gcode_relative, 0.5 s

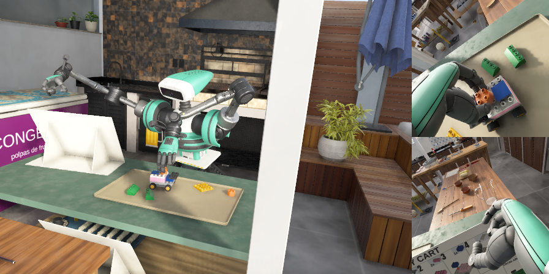R 580 -421 339, 20 80 -57, 97 -25 -1, 22, tips 16 21 106, 17 73 107, 6 44 74, -10 40 66, -22 39 59. L 514 198 87, 0 -1 -100, -92 -39 0, 23, tips 15 -28 124, 23 -66 125, 7 -66 125, -10 -43 56, -22 -42 51. Base. Camera 1514 989 568, -83 -49 -25, -52 85 7

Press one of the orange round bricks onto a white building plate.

T1 G91 G1 X0.0 Y0.0 Z0.0 A0.0 B0.0 C0.0 S22.8
T2 G91 G1 X0.2 Y-0.6 Z-5.1 A0.0 B0.0 C0.0 S7.9
